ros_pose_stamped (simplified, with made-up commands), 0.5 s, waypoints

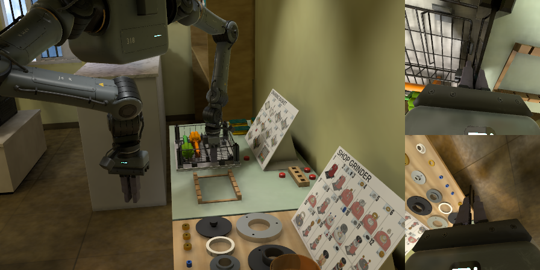R 250 -313 251, 0 0 -100, -94 -34 1, 12. L 82 411 42, -2 2 -100, 59 -81 -2, 8. Base. Camera 895 -990 742, -50 80 -34, 86 51 -4
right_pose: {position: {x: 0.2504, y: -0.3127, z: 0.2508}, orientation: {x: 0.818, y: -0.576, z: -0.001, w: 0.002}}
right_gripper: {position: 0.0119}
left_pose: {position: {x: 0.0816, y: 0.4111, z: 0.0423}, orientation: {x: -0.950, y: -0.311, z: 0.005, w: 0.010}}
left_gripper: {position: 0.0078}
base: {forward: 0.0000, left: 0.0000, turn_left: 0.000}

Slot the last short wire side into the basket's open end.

right_pose: {position: {x: 0.2504, y: -0.3120, z: 0.2503}, orientation: {x: 0.818, y: -0.576, z: -0.001, w: 0.003}}
left_pose: {position: {x: 0.0816, y: 0.4112, z: 0.0423}, orientation: {x: -0.951, y: -0.310, z: 0.005, w: 0.011}}
left_gripper: {position: 0.0186}
base: {forward: 0.0002, left: 0.0005, turn_left: 0.000}
